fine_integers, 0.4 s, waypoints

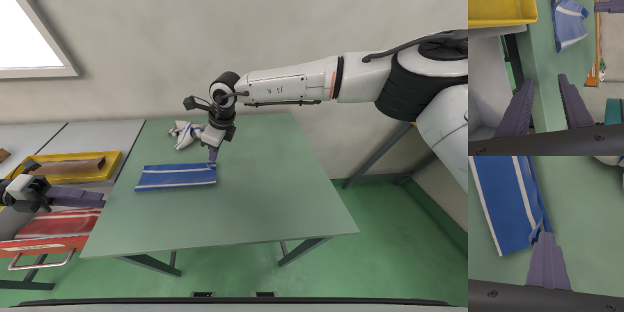R 510 73 906, 11 23 -97, 95 -32 3, 0. L 368 416 865, 7 -91 -41, 3 -41 91, 36. Base. Head 0 48. Camera 149 0 1314, 67 0 -74, 0 -100 0
51043,7318,90638,-24374,-17496,-3311,0,36780,41597,86535,19903,826,518,3632,0,0,0,-9,8392

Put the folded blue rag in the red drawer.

47620,15277,89739,-19040,-19622,-4641,28,36782,41621,86520,19906,828,516,3632,-5,0,0,-9,8396
